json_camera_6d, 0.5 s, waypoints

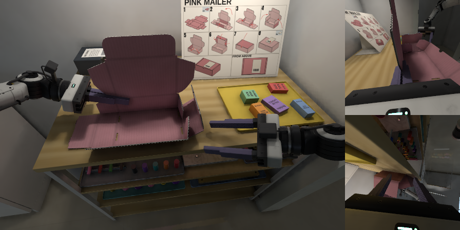R 113 62 472, -87 2 49, -31 75 -58, 78. L -155 -50 540, 95 13 29, 12 71 -69, 3. Head -8 48. Camera 424, 0 -67 -74
{"right": {"position": [0.113, 0.062, 0.472], "rotation": [0.380, 0.663, 0.645, -0.314, 0.748, -0.584], "gripper": 0.078}, "left": {"position": [-0.155, -0.050, 0.540], "rotation": [0.297, -0.690, -0.660, 0.117, 0.713, -0.692], "gripper": 0.003}, "head": [-0.139, 0.840]}

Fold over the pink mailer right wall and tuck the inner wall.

{"right": {"position": [0.080, 0.063, 0.473], "rotation": [0.366, 0.711, 0.600, -0.422, 0.702, -0.575], "gripper": 0.078}, "left": {"position": [-0.155, -0.047, 0.543], "rotation": [0.305, -0.692, -0.655, 0.119, 0.710, -0.694], "gripper": 0.000}, "head": [-0.139, 0.839]}
